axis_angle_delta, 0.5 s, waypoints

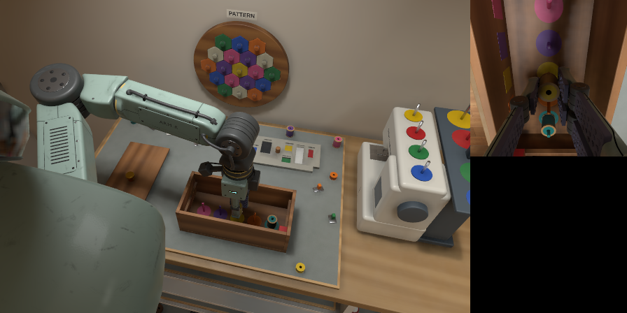R 518 -175 71, 0 0 -100, 100 0 0, 22. Base. Camera 70 -277 788, 64 15 -76, 23 -97 0

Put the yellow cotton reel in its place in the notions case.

position: 0.0 0.0 -2.3; gripper: 1.4
base: 0.0 0.0 0.0
